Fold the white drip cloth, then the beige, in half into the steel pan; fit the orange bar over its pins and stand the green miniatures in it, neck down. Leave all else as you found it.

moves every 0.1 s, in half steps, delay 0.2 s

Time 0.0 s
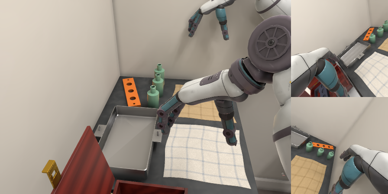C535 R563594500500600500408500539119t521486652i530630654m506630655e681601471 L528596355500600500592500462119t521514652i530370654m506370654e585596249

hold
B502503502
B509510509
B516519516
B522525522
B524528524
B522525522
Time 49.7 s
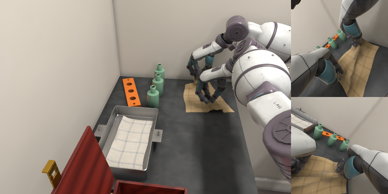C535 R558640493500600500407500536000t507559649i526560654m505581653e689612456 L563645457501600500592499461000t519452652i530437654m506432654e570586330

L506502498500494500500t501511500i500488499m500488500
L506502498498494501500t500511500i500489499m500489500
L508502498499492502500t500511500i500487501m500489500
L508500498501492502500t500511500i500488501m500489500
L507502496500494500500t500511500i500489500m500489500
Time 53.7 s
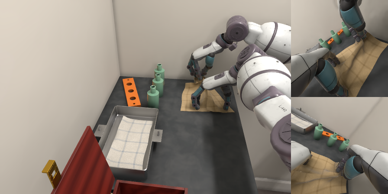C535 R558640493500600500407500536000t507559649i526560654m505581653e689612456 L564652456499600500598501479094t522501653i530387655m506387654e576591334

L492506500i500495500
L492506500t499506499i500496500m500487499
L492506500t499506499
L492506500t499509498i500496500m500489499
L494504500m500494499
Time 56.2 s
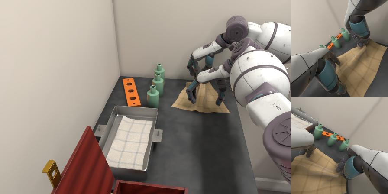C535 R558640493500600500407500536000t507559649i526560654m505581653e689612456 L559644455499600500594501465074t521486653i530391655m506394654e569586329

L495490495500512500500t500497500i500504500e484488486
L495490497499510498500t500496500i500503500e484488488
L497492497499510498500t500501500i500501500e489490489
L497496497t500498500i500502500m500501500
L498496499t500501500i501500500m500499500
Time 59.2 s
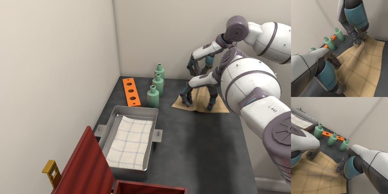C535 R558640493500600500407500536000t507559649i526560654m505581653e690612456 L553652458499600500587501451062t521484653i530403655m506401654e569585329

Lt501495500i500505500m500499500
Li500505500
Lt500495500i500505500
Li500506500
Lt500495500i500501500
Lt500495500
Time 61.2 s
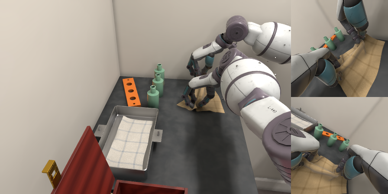C535 R558640493500600500407500536000t507559649i526560654m505581653e689612456 L553653458500600500587500451003t524446647i530428652m506419652e569586328

Li499514496m500505500
Lt501486495i500515495m501504500
Li500516495m501503500
Lt501484494i500517494m500503499
Lm500503500
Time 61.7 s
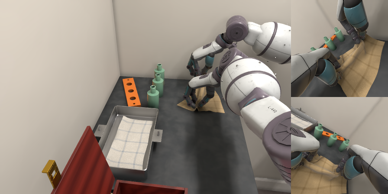C535 R558640493500600500407500536000t507559649i526560654m505581653e689612456 L553653458500600500587500451000t524446649i529428653m506426652e569586328

Lt501483493i499518493m500503499
hold
L500504500t501482492m500503499
hold
Li499519493
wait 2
Lt501480492i500519492
Lm500502500
hold
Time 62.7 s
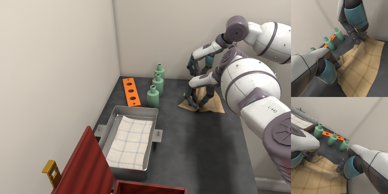C535 R558640493500600500407500536000t507559649i526560654m505581653e690612456 L553652458500600501587501451000t523447650i529429654m506430651e569586328

Li499520492
Lt501480491m500503499
Li499521492
hold
Lt501481492i499520492m500502499
L500504500t501482493i499519493
L499496498m500501499
L497478495t501483493i500518493
L497462490500498500500t501483493m500501500
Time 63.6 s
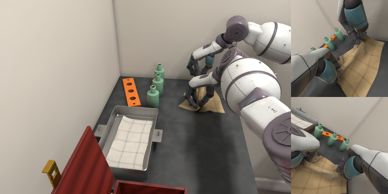C535 R558640493500600500407500536000t507559649i526560654m505581653e690612456 L553652458500600501587500451000t523447650i529429655m506431652e569586328

L498452486500496500500
L501456481e482484488
L499460482498496499500e479478489
L500472484498496499500e477474492
Le487484497
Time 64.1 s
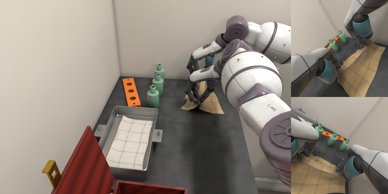C535 R558640493500600500407500536000t507559649i526560654m505581653e689612456 L553643455500600501588501453000t523447651i529429655m506431652e565583325

L499496496
hold
Lt501484493
hold
R500494500 L499494498500498500500t501484494
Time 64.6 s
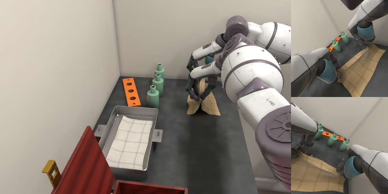C535 R558640493500600499407500536000t507559649i526559653m505580653e689612456 L553639453500600500589500454000t523447651i529429655m506431652e562580324

R497474495 L496476493
R494454487500502500500 L494454485500498500500e479472489
R490438478 L490438478500496500500e469458483
R488430470 L486432471e467460478
R482426461502502499500 L482430461e469468467
R475426451 L477426450499498498500e467470455
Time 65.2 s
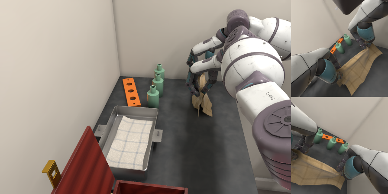C535 R557632490499600499407500537000t507559649i526559653m505580653e687611457 L552631451500600500590500456000t523446651i529429655m506431652e559575322

R467426436499500498500 L469426436e466470441
R462432425 L461434423e465472429
R455442415 L455444415e466474420
R451454409 L451456409e471478413
R447466409 L446468407e475482407
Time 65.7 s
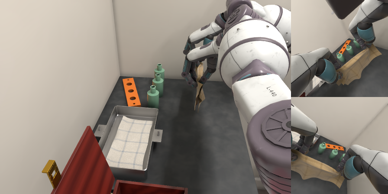C535 R550613476500600500407500538000t507559649i526559653m505580653e676610458 L545613437500600501590500457000t523446651i529429655m506431652e550567309

R446476407 L446478405e481486404
R443484403 L443486403e487488402
R441486404 L441488404500500500500e490488401
R440488406 L440490404e495486402
R437492411 L439494409e499488409
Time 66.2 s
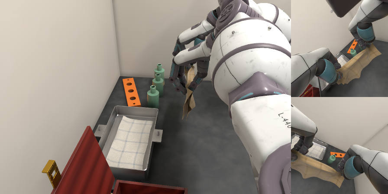C535 R534605449500600499407500538000t507559649i526559653m505580653e653611449 L529604410500600500590500457000t523446651i529429655m506431652e543562280

R430494421 L431496419e502486421
R425502435 L422504434e504488437
R419508453 L415510452e503490456
R417512468 L414512465e501492473
R416516479 L415516475e500496485
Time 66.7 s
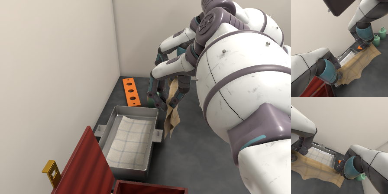C535 R516604429501600499407501538000t507559649i526559653m505580653e633609438 L512604390500600500590500457000t523446651i529429655m506431652e543559261

R426516484 L425516481e500498494
R446510490 L443512486e501498496
R469506494 L467506492
L487502497
hold
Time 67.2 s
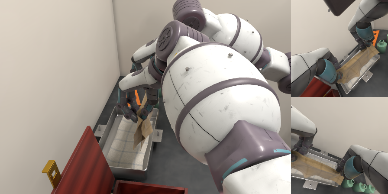C535 R498607424501600499407501538000t507559649i526559653m505580653e621605432 L493607384501600500590499457000t523446651i529429655m506431652e543558259

R501502504
hold
R501502502 L498502499
hold
hold
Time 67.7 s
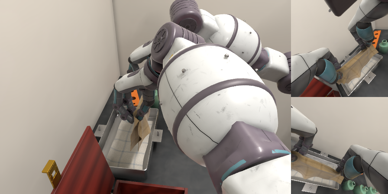C535 R497607424500600499407501538000t507559649i526559653m505580653e621605432 L493607384500600500590500457000t523446651i529429655m506431652e543558259

hold
hold
hold
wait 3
R501520502 L500520500
R501540502 L500540500
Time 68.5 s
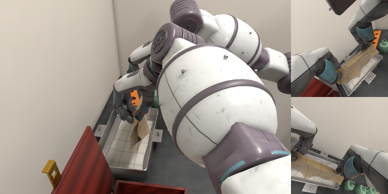C535 R497607424500600499407500538000t507559649i526559653m505580653e621605432 L492607384500600500590500457000t523446651i529429655m506431652e543558259

R501566502 L499566498
R501574502 L499576498e510532499
R502576501 L502576499e513530501
R502570501 L502570499e513530503
R497562503 L496562499e512526505
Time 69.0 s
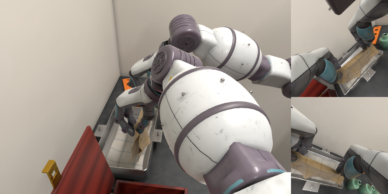C535 R497621424501600499407501538000t507559649i526559653m505580653e625609431 L492621384501600500590499457000t523446651i529429655m506431652e545563259

R491564504 L488564501e509526510
R473554507 L472554503e505520517
R457542509 L456542505e502512522
R449536509 L448538506e501508527
R449538511 L448540507e500510531
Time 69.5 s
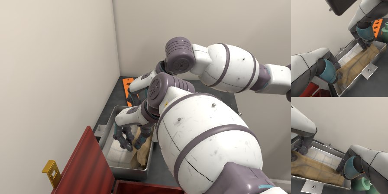C535 R492637424501600499407501538000t507559649i526559653m505580653e626612427 L487636385501600500590499457000t523446651i529429655m506431652e547570263

R451536511 L448536507e500508531
R453532510 L452534506e500508531
R465524509 L462524504e502506524
R477516506 L476518502e502504514
R491508504 L490508501
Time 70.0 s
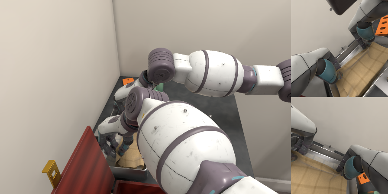C535 R480645426501600499407501538000t507559649i526559653m505580653e617607423 L475645387501600499590499457000t523446651i529429655m506431652e547571271

L498504499501498502500
hold
hold
hold
R511484501 L512484497
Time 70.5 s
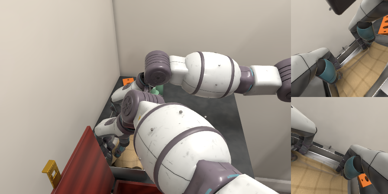C535 R478646427500600499407501538000t507559649i526559653m505580653e616607423 L474646387500600500591500457000t523446651i529429655m506431652e547572272

R523464500 L522466496
R531448500 L530450494
R532446498 L530444496
R525440500 L522438496e492474477
R511436501 L510436497e488466485
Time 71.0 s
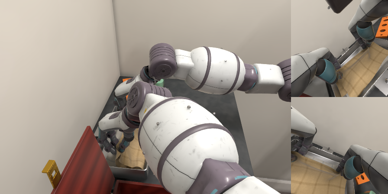C535 R483638426500600499407500538000t507559649i526559653m505580653e619608425 L478638387500600500591500458000t523446651i529429655m506431652e547570269

R487436506 L486436502
R467444509 L464444505
R447458512 L446458508
R440474514e448452497 L438476508
R437494512e453446510 L436492509
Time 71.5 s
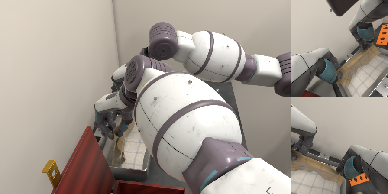C535 R481623426500600499407500538000t507559649i526559653m505580653e615604426 L476623387500600500591500458000t523446651i529429655m506431652e544563267

R443504513e462450512 L440504508
R464518512e480474503 L462520506
R489528505501500502500e499500498 L486528502
R509530502 L507530496
R521524501 L519526495
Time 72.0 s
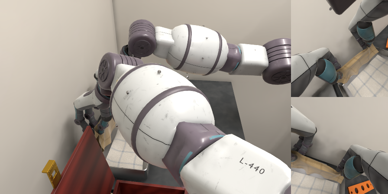C535 R468624429501600499407501538000t507559649i526559653m505580653e604592427 L463624389501600499591499457000t523446651i529429655m506431652e543560276

R525524500 L524524496
R523524500 L522522496
R513514501 L512512497
hold
hold
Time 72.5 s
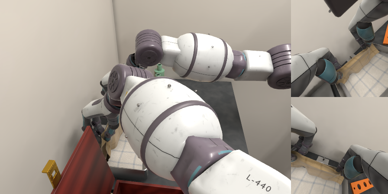C535 R472630428500600500407500538000t507559649i526559653m505580653e609597427 L468630388500600500590500457000t523446651i529429655m506431652e544564274

hold
hold
hold
hold
hold
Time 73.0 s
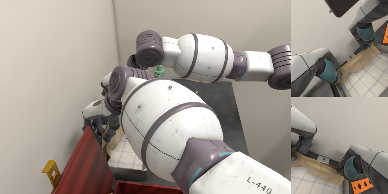C535 R472630428500600499407500538000t507559649i526559653m505580653e609597427 L468630388500600500591500457000t523446651i529429655m506431652e544565274

hold
hold
hold
R501492504503500505500 L498494499503500505500
R499482504506500513500 L496484499506500513500
R499472502508500521500 L495472497509500520500e502500468
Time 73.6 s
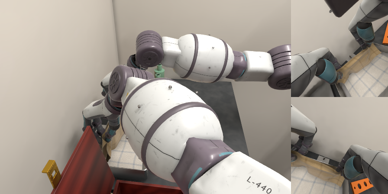C535 R472630428500600500407500538000t507559649i526559653m505580653e609597427 L468630388500600500590500457000t523446651i529429655m506431652e544565274

R497462503509500527500 L495462497511500526500
R497460503512500528500 L493460498513500527500
R495464503511500526500 L493466498513500526500
R495476503509500520500 L493474498509500520500
R495482505506500515500 L494484500506500513500
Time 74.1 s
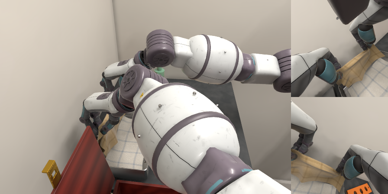C535 R470621428480598508410478537000t507559649i526559653m505580653e615602429 L466621389480598510588522458000t523446651i529429655m506431652e545565266

R497492505 L496492501
R502502506 L500500500
R513512503 L512510497
R527522499 L525522493
R539530498 L535530493e510516483
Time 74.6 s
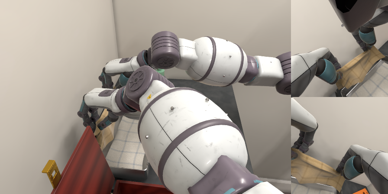C535 R469618428471595511412469536000t507559649i526559653m505580653e618604429 L465618389473595513586530459000t523446651i529429655m506431652e546567263

R543530499 L542530493e511516480
R545530496 L544530493e513520480
R545530496 L544528493500500500500e514522482
R545526496 L544526493e512520482
R543520497 L542522493e512516482
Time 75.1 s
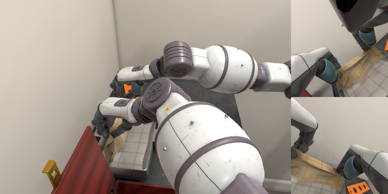C535 R480626426471595511412469536000t507559649i526559653m505580653e629612431 L476626387472595513586531459000t523446651i529429655m506431652e550573258

R536516497 L533518493
R527510499 L526512495
R517510502 L514508496
hold
hold
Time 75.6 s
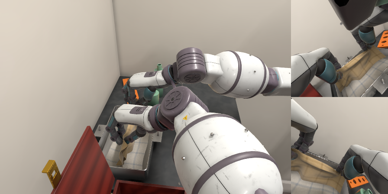C535 R488630425471595511412469536000t507559649i526559653m505580653e636615431 L483630386472595513586531459000t523446651i529429655m506431652e552576255

hold
hold
hold
hold
hold
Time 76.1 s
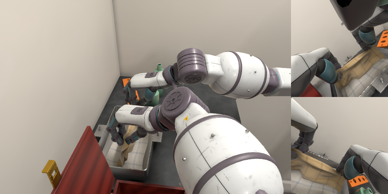C535 R488630425471595511412469536000t507559649i526559653m505580653e637615432 L483630386472595513586531459000t523446651i529429655m506431652e552576255

hold
hold
hold
R489484505e488488509 L488484501
R477470506 L476470504
R463466510 L462466506
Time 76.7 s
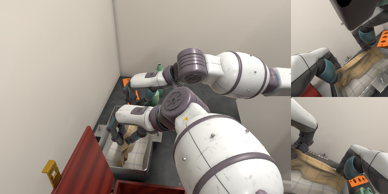C535 R488630425472595511412469536000t507559649i526559653m505580653e636615432 L483630386472595513586531459000t523446651i529429655m506431652e552576255

R456480512 L456478505
R447488512 L452488505e486482518
R443494513 L448492507e487482522
R443500513 L448498507e490488523
R445500512 L448500507e492492525
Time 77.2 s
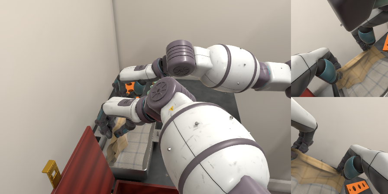C535 R479624427472595511412470536000t507559649i526559653m505580653e627610431 L474624387472595513586530459000t523446651i529429655m506431652e549572258

R445500512 L448498506e492492525
R447498512 L450498505e494490524
R459500511 L462500504e495494520
R473500509 L474500503e497496513
R489502507 Le499500504
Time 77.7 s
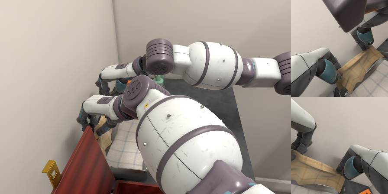C535 R463624429472595511412470536000t507559649i526559653m505580653e613601427 L460624390473595513586530459000t523446651i529429655m506431652e546568266

R497500505 L496500499
R505512503 L503510497
R507524502 L506522498
R509530502 L508530498
R509530502 L508530498
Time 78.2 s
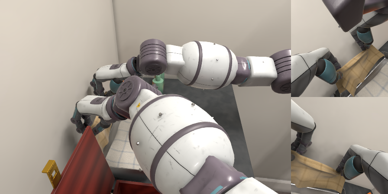C535 R461625429472595511412470536000t507559649i527559653m505580653e612601426 L458625390473595513586530459000t523446651i529429655m506431652e546569267

R515530502 L512530497
R521530501 L516528498
R525528500 L522524496e508512492
R531526500 L526524495e507510488
R533524500 L528526495
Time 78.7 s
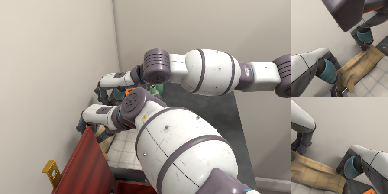C535 R464632429471595511412469536000t507559649i527559653m505580653e616605426 L461632389472595513586530459000t523446651i529429655m506431652e549573267

R535526499 L528526495
R532524498 L526522495
R532524498 L525522493
R532526498 L527526493
R533524500e532516510 L525524493
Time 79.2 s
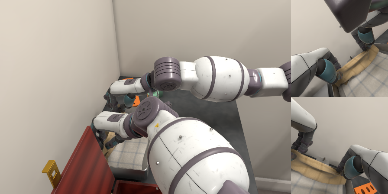C535 R472638428471595511412469536000t507559649i527559653m505580653e624610426 L468638388472595513586531459000t523446651i529429655m506431652e551577264

R529520501e528512511 L524520496
R523516500 L520516497
R513510501 L510508497
R505504503
hold
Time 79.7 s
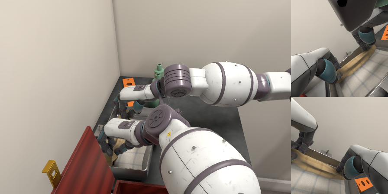C535 R479643426471595511412469536000t507559649i527559653m505580653e631614428 L474643387472595513586531459000t523446651i529429655m506431652e553581261

hold
R503502503t516515495 L502502499i500518493
R507502502t515504499i503496498m501499499 L504502499t500494497i501510496m500496500
R509502502t514483504i502515502m501505501 L506502498t499513501i501494499m500486502
R509502502t514472504i502528502m500509501 L508502498t498526502i501483499m500483502
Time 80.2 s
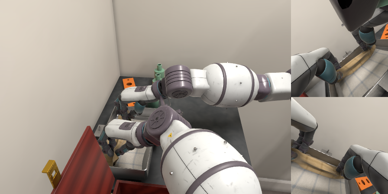C535 R480644426471595511412469536000t507559649i527559653m505580653e632615428 L475643387472595513586531459000t523446651i529429655m506431652e554581261

R507502502t513467504i501529502m500509501 L508502498t498528502i500480500m500485502
R506502500t505478501i501521499 L506502500t499517501i500487501
R506502498t501491500i500509499 L506502500t500506500m500496500
R506500498t499499500i500503500 L506502500
R506500498i500500501 L506502498
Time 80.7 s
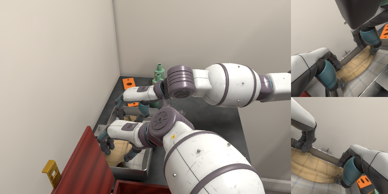C535 R481644426471595511412469536044t522525653i530589654m506590654e633616428 L477644387472595513586531459044t521474653i530410655m506411655e554582260

R506500500 L506500498
R506502498 L506500498e499494496
R506502498 L506502498
R506500498 L506500498
R508502500 L508504500
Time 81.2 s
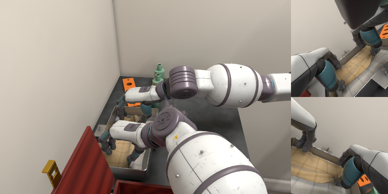C535 R483644426472595511412469536044t521525653i530590655m506590654e635616428 L478644386472595513586531459045t521475653i530409655m506410654e555582259

R508502500 L508502500
R506498498t500498500i500502500m500502500 L506496500t500501500i500498499m500498500
R508488498498500494500t500497500i500503500m500503500 L508486498497500495500t500502500m500497500
R510472497495500489500 L510472499495500489500i500498500
R506454500494500485500 L506456500494500485500
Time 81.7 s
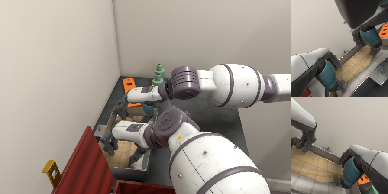C535 R485644426472595511412470536046t521525653i530591655m506592654e636617429 L480644386473595513586530459046t521475653i530409654m506408654e554582258

R504452501492500479500 L505450503491500480500
R499448502492500477500 L499446502490500478500e469448516
R496450501490500478500 L497450503491500480500e472450518
R496464501493500483500 L496466501493500483500
R498478501497500490500 L499478502495500489500
